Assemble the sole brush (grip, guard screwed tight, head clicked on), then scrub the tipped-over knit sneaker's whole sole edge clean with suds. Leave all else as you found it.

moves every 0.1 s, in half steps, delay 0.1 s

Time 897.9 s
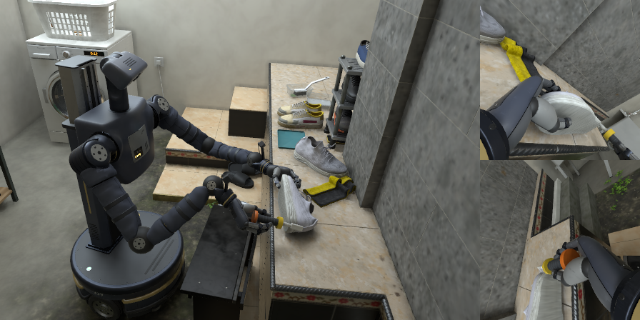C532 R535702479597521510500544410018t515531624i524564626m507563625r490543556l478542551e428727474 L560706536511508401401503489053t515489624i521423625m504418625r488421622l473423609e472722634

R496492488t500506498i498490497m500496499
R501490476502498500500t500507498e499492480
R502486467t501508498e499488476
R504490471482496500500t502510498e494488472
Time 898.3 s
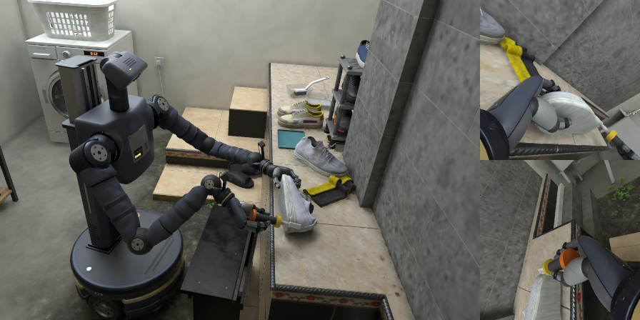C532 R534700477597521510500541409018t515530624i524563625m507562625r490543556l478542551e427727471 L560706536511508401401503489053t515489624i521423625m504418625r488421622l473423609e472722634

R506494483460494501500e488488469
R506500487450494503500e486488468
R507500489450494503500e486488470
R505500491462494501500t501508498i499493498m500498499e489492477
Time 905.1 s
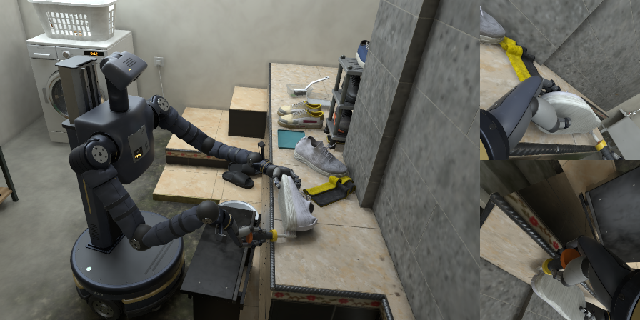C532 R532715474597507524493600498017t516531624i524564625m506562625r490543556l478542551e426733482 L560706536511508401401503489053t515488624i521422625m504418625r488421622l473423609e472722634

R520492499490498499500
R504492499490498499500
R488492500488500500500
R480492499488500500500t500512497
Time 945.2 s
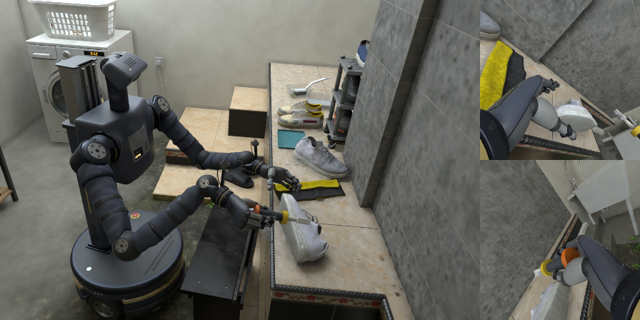C532 R534676453597525505506496400018t515529625i523563626m507561625r490541561l479540556e425710449 L554698522522511403403497478096t515513623i521394624m504394625r487394621l472397603e468730613

hold
hold
hold
L501502494t500491501i500505501m500505500r500505500l500504502e504494503
L502508486e508492501
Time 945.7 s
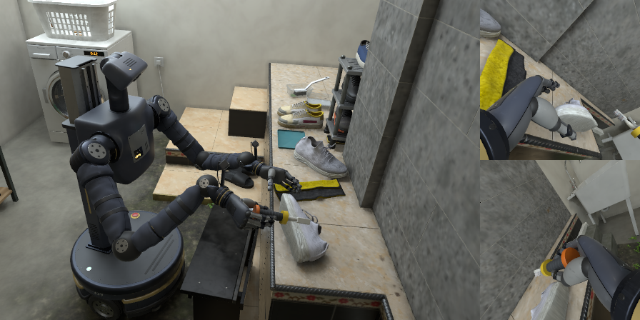C532 R534676453597525505506496400018t515529625i523563626m507561625r490541561l479540556e425710449 L554698521522511403403497478096t515512623i521394624m504394625r487394621l472397603e468730613

L505512475498500500500t500493501i500506501m500505500r500505500l500504502e511492492
L507518465i500505500m500505500r500505500e508494481
L509518462t500496501i500502500m500501500
L509516462t500488501i500504501m500502500r500505500l499500500
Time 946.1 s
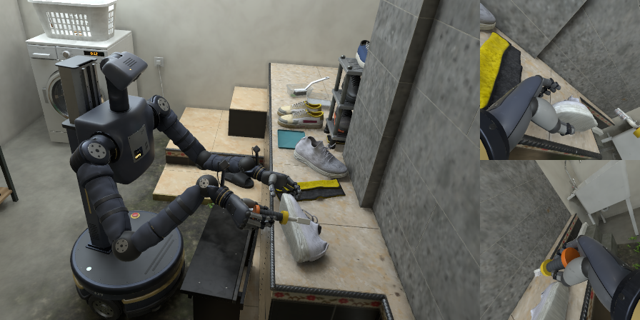C532 R534676453597525505506496400018t515529625i523563626m507561625r490541561l479540556e425710449 L555702515522511403403496478087t515504624i521403626m504401625r487401621l473404606e470728611

L507514465t500495500i500505500m500505500r500505500l499502501
L506510469i500504500r500505500
L507506473i500502499m500505500
L505504475t500493500i500502500m500502500
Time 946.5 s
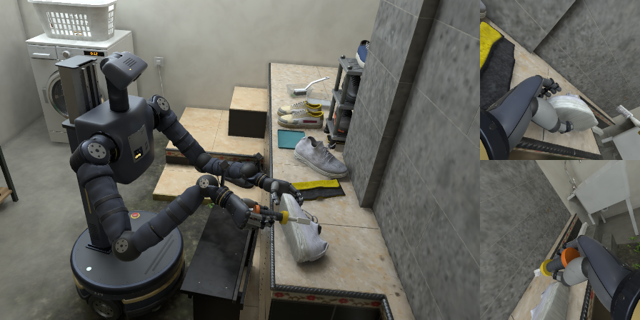C532 R534676453597525505506496400018t515529625i523563626m507561625r490541561l479540556e425710449 L557704508522511403403497478076t515497625i521407626m504405625r487407621l472406608e470728604

L504504481t501481500i500508501m500505500
L502504488t500502500i500501500m500501500
L501502494i500498499
Lt499513499i500496499m500499500
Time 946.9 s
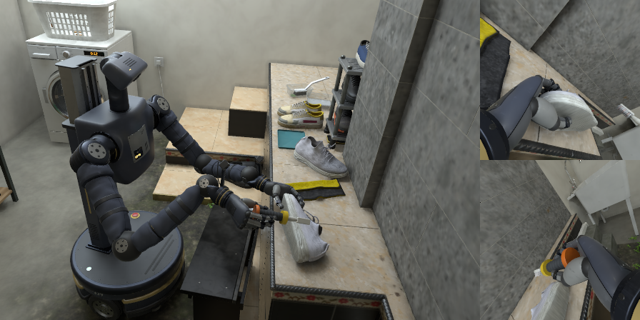C532 R534676453597525505506496400018t515529625i523563626m507561625r490541561l479540556e425710449 L558705504522511403403497478065t515491625i521411626m504409625r487408621l472406608e470727599

Lt500505499
Lt500497500i500505500m500504500r500505500l500504501
Lt500494500i500506500m500505500l500505502
Lt500494500i500506500m500505500r500505500l500505501
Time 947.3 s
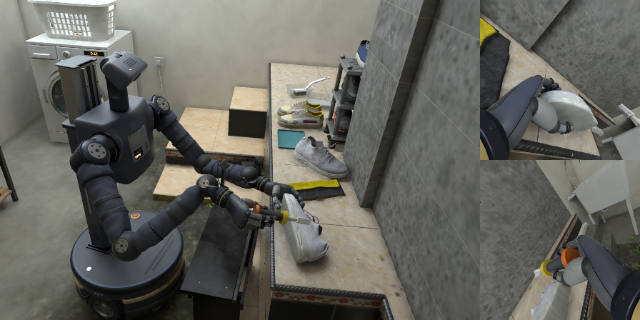C532 R534676453597525505506496400018t515529625i523563626m507561625r490541561l479540556e425710449 L558705504522511403403497478071t515497624i521411625m504410625r487410621l472410609e470727599

Lt500495500i500506500m500505500r500505500l500503500
Lt500495500i500506500m499500500r500505500l500503500
Lt500495500i500505500m500499500r500505500l500504500
Lt500495500i500501500r500505500l500504500
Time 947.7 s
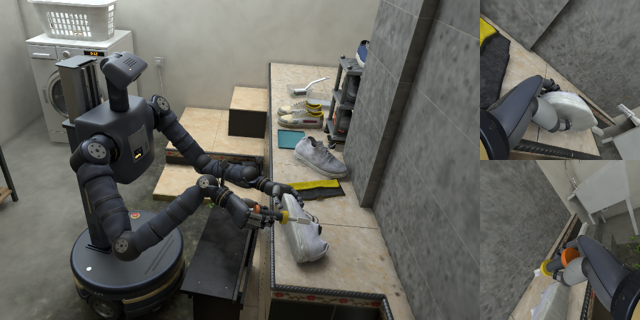C532 R534676453597525505506496400018t515529625i523563626m507561625r490541561l479540556e425710449 L558705504522511403403497478059t515490624i521418625m504413625r487417621l472415609e470727599

Lt500496500r500505500l500504500
Lt501487499i500507500m500504500r500502500
Lt502472495i500516498m500509499r501503500
Lt503460489i499522496m500512498r501505499
Lr501506499
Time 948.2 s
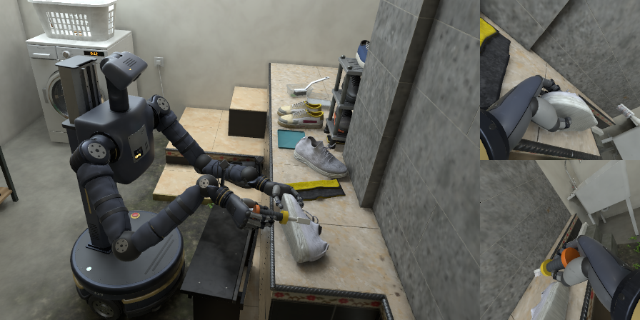C532 R534676453597525505506496400018t515529625i523563626m507561625r490541561l479540556e425710449 L558705504522511403403497478055t515487624i521420625m504414625r487418622l472419610e470727599

Lt503460488i499524495m500513498l500503500
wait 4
L500494502
L501488506
L501478510
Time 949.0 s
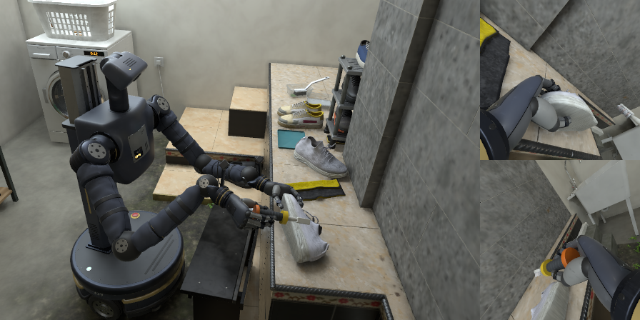C532 R534676453597525505506496400018t515529625i523563626m507561625r490541561l479540556e425710449 L558705504522511403403497478053t515485624i521420625m504415625r487418621l472422610e470727599

L500472516
L499470524500492500500
L498472533498484500500e483514494
L495478539498476500500e475520493
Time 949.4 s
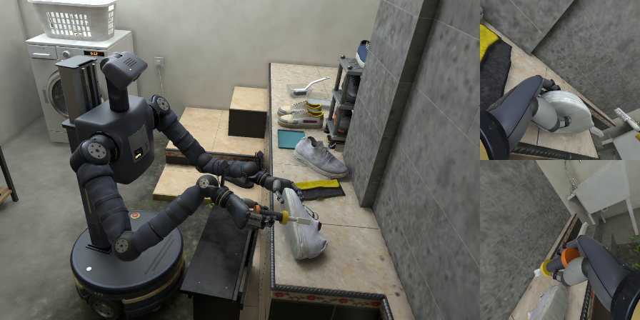C532 R534676453597525505506496400018t515529625i523563626m507561625r490541561l479540556e425710449 L558700507524511404403496475052t515485624i521421625m504415625r487418621l472422610e470726600

L496484545500470498500e473522491
L494484547500466498500e475518493
L494486547498466500500e481514496
L496486545498468500500e488510498
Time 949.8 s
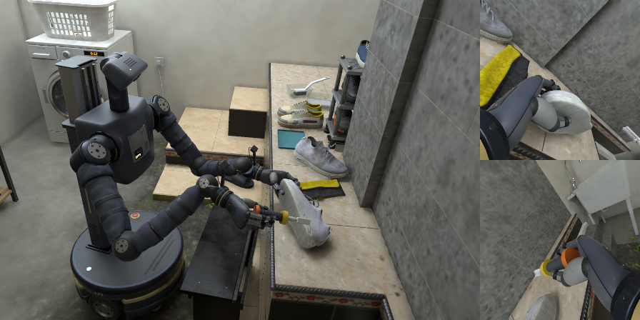C532 R534676453597525505506496400018t515529625i523563626m507561625r490541561l479540556e425710449 L558697517544512411411497455052t515485624i521421625m504415625r487418621l472422610e465730599

L497486541498472498500e494506501
L496488531498478498500e499502504
L497492521498486498500e501500504
L499496510498492498500e500498502
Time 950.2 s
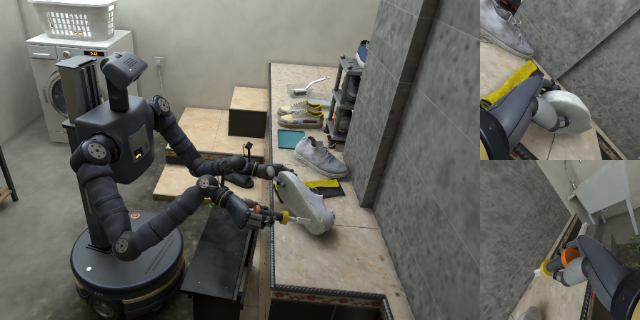C532 R534676453597525505506496400018t515529625i523563626m507561625r490541561l479540556e425710449 L558694526562511422422496438052t515485624i521421625m504415625r487418621l472422610e464732600

hold
hold
hold
L497496506496496499500e501502504
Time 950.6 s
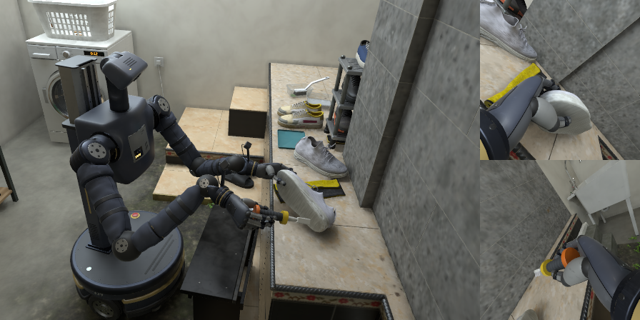C532 R534676453597525505506496400018t515529625i523563626m507561625r490541561l479540556e424710449 L558694528564511424424496435052t515485624i521421625m504415625r487418621l472422610e464731600

L496492515491492495500e499504506
L498486529487484490500e495506507
L497484539482476488500e485510496
L496486543487468492500e481510478
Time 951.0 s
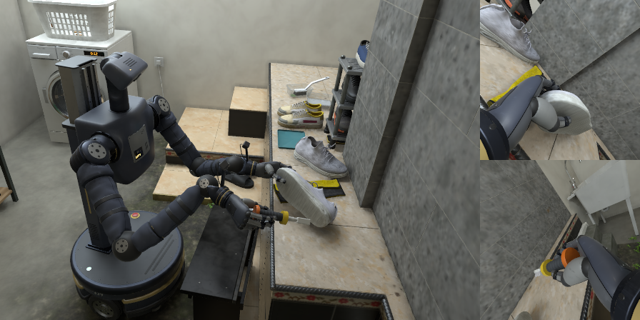C532 R534676453597525505506496400018t515529625i523563626m507561625r490541561l479540556e425710449 L558692531570505428429496430052t515485624i521421625m504415625r487418621l472422610e464732601

L497490541493462495500e483504466
L499494540497460496500e489498465
L501496542498460498500e503490477
L501496542498460498500e519484487
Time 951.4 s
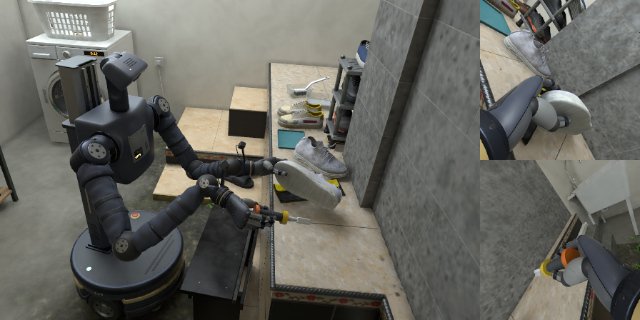C532 R534676453597525505506496400018t515529625i523563626m507561625r490541561l479540556e425710449 L558690541586498449449494414052t515485624i521421625m504415625r487418621l472422610e461733596

L501498542500460500500e528478494
L503502540500460500500e527476492
L503506536500462498500e520478485
L501514526500472498500e517484494
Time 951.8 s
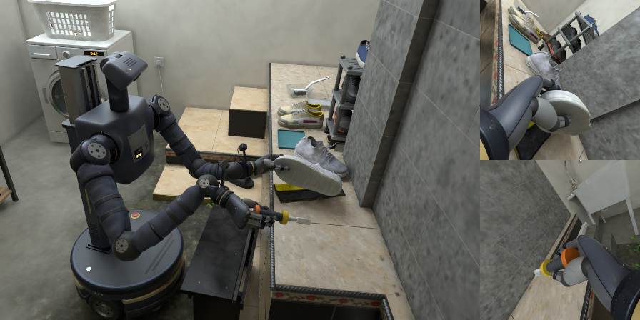C532 R534676453597525505506496400018t515529625i523563626m507561625r490541561l479540556e425710449 L559691552597498477477494403052t515485624i521421625m504415625r487418621l472422610e465729594

L502520518498482500500e517490508
L504518512498490500500e511494509
L501512506
hold
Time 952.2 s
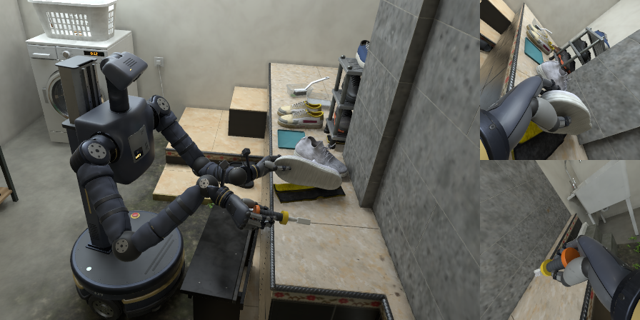C532 R534676453597525505506496400018t515529625i523563626m507561625r490541561l479540556e425710449 L560695557600498493493493400052t515485624i521421625m504415625r487418621l472422610e468727594

L498500500500500498500
hold
hold
L500498500
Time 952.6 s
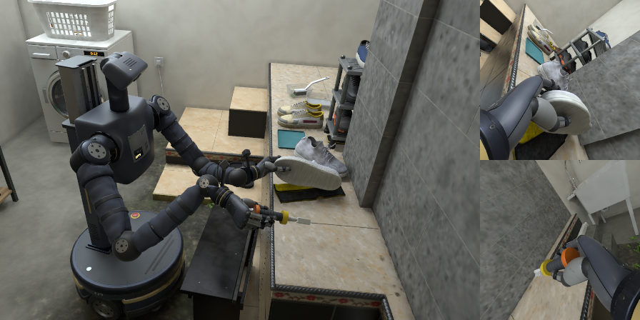C532 R534676453597525505506496400018t515529625i523563626m507561625r490541561l479540556e425710449 L560695557600498493493493400052t515485624i521421625m504415625r487418621l472422610e468727594

hold
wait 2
L498496502
hold
hold
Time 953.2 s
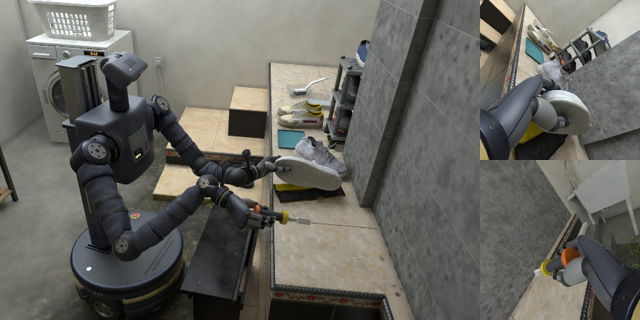C532 R534676453597525505506496400018t515529625i523563626m507561625r490541561l479540556e425710449 L560695557600498493493493400052t515485624i521421625m504415625r487418621l472422610e468727594

hold
L498502500502500498500
L498506500
L500514500
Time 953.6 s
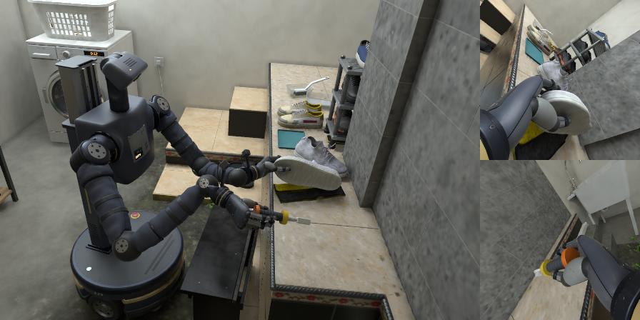C532 R534676453597525505506496400018t515529625i523563626m507561625r490541561l479540556e425710449 L560696557600498493493494400052t515485624i521421625m504415625r487418621l472422610e468727594

L500518500
L498522500
L498520500
L500514500
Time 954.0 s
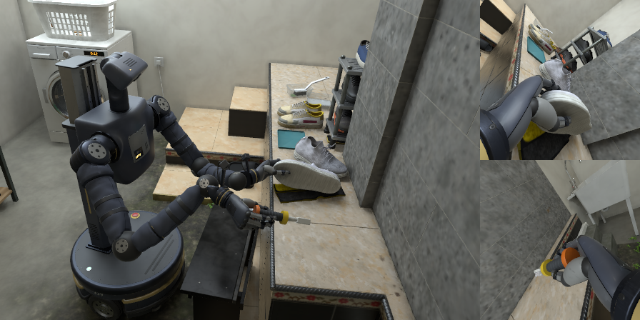C532 R534676453597525505506496400018t515529625i523563626m507561625r490541561l479540556e425710449 L560700557600498493493494400052t515485624i521421625m504415625r487418621l472422610e467728595

L500508500
hold
L498500500500500500500t501470493i499518497m501509499r500505500
Lt500489499i500506500m501503500r500502500
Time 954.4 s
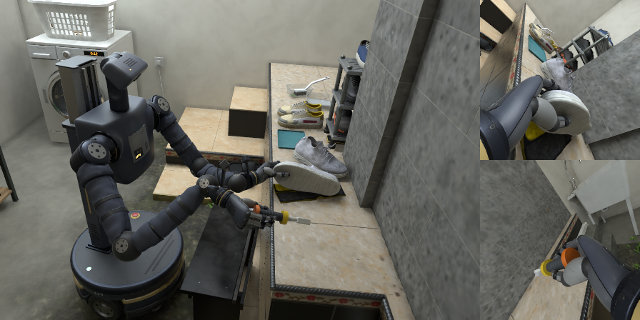C532 R534676453597525505506496400018t515529625i523563626m507561625r490541561l479540556e425710449 L560702557600498493493494400052t515485624i521421625m504415625r487418621l472422610e466729595

Lt500501500i500499500m500499500r500499500l500499500
Lt501502500i500498500m500498500r500498500l500497500
Lt501502500i500496500m500497500r500497500l500496500
Lt501503500i500495500m500496500r500496500l500496500
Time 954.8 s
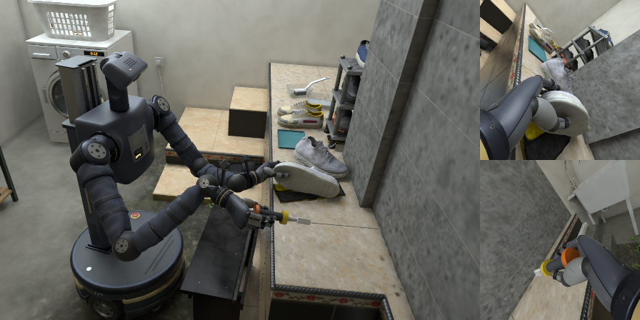C532 R534676453597525505506496400018t515529625i523563626m507561625r490541561l479540556e425710449 L560702557600498493493494400057t514488624i521420626m504414625r487416621l472420610e466729595

Lt501514499i500489500m500489500r501488500l500489499
Lt501517499i500486500m500485500r501487500l500485497
Lt500512500m500491500r500491500
Lt500504500m500499499r500498500l500494498
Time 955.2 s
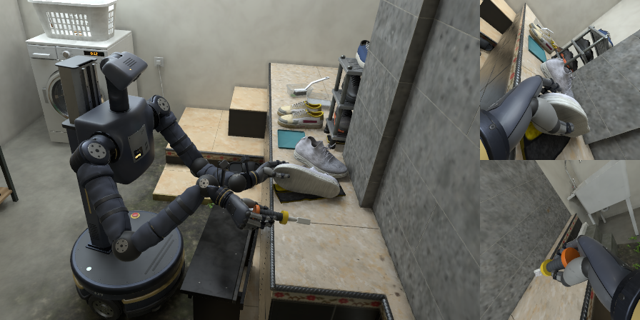C532 R534676453597525505506496400018t515529625i523563626m507561625r490541561l479540556e425710449 L560702557600498493493494400084t515502624i521406626m504400626r488403621l472406608e466729595

Lm500504500
Lm500503500
hold
hold
R503500504494498501500 L492500501
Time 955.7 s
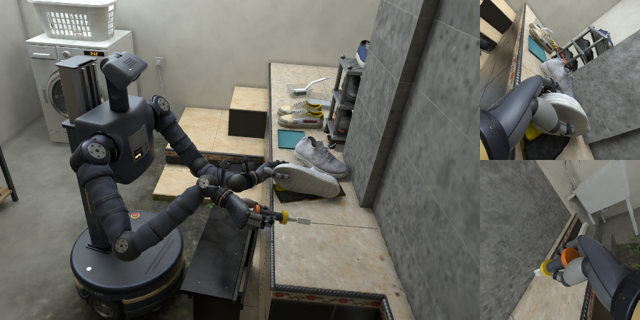C532 R534676453597525505506496400018t515529625i523563626m507561625r490541561l479540556e425710449 L560702557600498493493494400086t515504624i521403626m504403625r487403621l472403606e466729595

R507500509484498502500 L480498503
R514502516468496504500 L464496503
R521504523454494506500 L450492505
R523504525446492505500e501486490 L442492506
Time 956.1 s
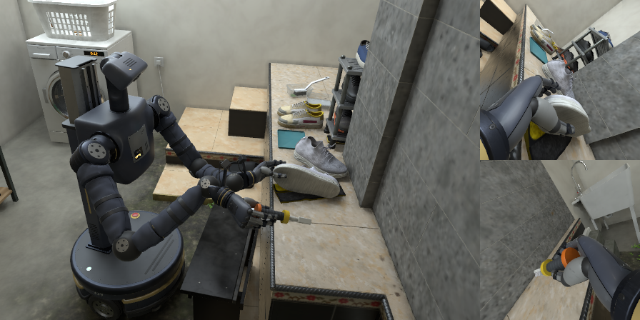C532 R535676455596528504508484402018t515529625i523563626m507561625r490541561l479540556e425709449 L555701557600498493493494400086t515504624i521403626m504403625r488403621l472403606e464731596

R524504529442490506500e500482488 L442492506
R526508529439490508500e501486492 L444488507500502500500
R526510531439490508500e503486494 L449482513500508502500
R526514531441490508500e503484492 L464476519505526505500e489516556
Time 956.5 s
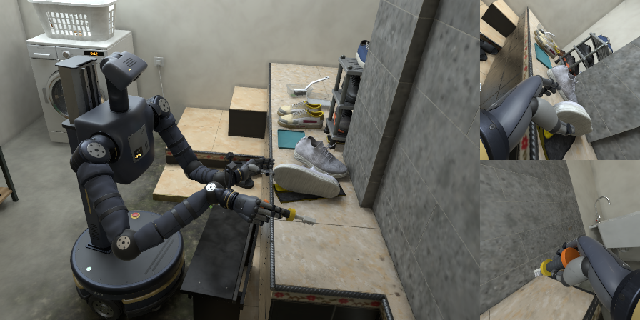C532 R541678461595532497516444418018t515529625i523563626m507561625r490541561l479540556e425706447 L543699559600498492492494400086t515504624i521403626m504403625r488403621l472403606e458735599

R526514531441488508500e503484492 L477472523509544511500e495512587
R526516531441488508500e505484493 L486468528512552513500e499506599
R526516529441488508500e507482493 L490464530512554513500e503494602
R526520527441488510500e507480495 L492460529511556511500e512482605
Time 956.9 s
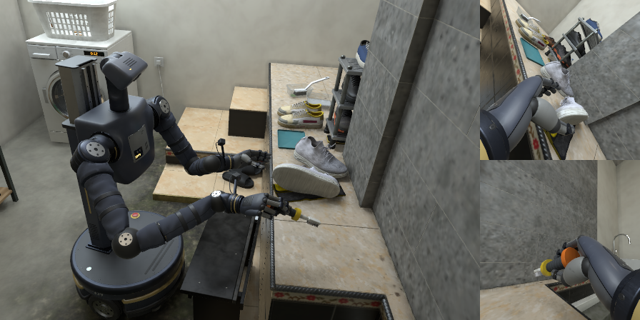C532 R547681467593534489526416453018t515529625i523563626m507561625r490541561l479540556e426703446 L537694562593507465465498406086t515504624i521403626m504403625r488403621l472403606e457738615

R526522529441488510500e509480495 L491462527511554511500e516468607
R526524529441488510500e510482499 L491464525512552513500e518456607
R526524529441488510500e512480500 L493466523510550513500e517448601
R524526529441488510500e516478500 L492474517507538509500e512456579
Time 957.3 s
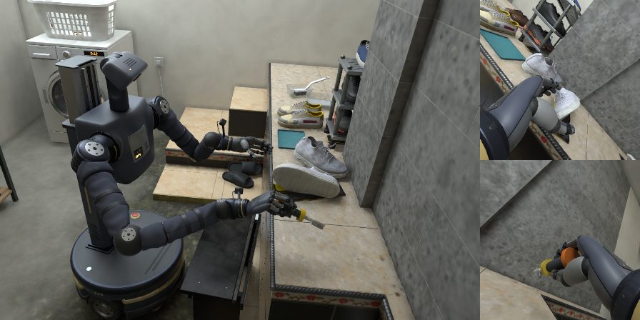C532 R553686473592534481534406497018t516529625i523563626m507560625r490541561l479540556e429699445 L534686567571519432431501428086t515504624i521403626m504403625r488403621l472403606e460731638

R524528529441490508500e516478502 L496484513505524505500
R526530527441490508500 L499492506
R526530529441492510500t500506499i500496499m500501500
R524532529441492510500 L500500500500500500500
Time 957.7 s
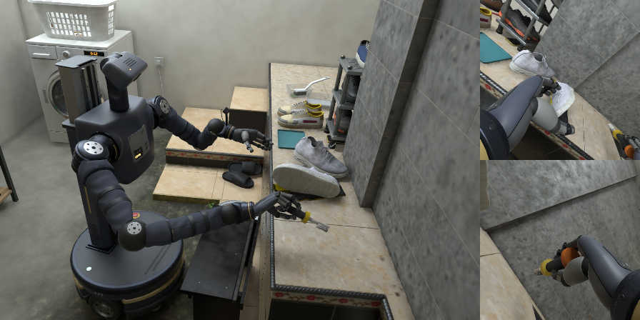C532 R558692479592529473538418542018t516529625i523563626m507560625r490541561l479540556e432694446 L532683569555524420418500443086t515504624i521403626m504403625r488403621l472403606e461724650

R524532529441492510500e528468511
R526534529441494512500t500505499m500499500
R526536529441498512500t500504499
R524540529441498512500i499497499m499500500r500500501l500500501
